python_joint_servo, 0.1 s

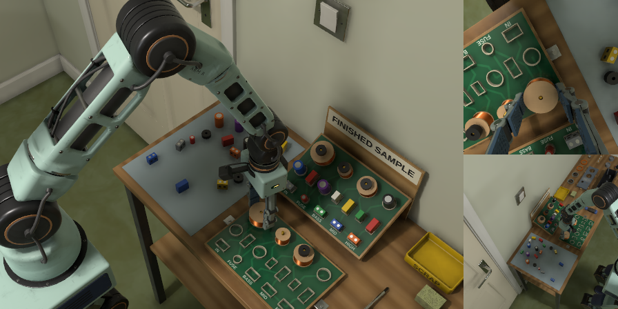R joints 17 41 2 112 -2 27 1, 465 -121 56, 0 0 -100, 25 97 0, 55. Torso joints 391. Base. Camera -57 -614 1131, 42 48 -77, 74 -67 -1
arm.servo_j([0.296, 0.718, 0.027, 1.952, -0.032, 0.474, 0.010])
arm.gripper.move(0.055)
torso.move(0.391)
base.move(0.000, 0.000, 0.000)

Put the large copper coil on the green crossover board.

arm.servo_j([0.296, 0.729, 0.026, 1.951, -0.032, 0.464, 0.010])
arm.gripper.move(0.045)
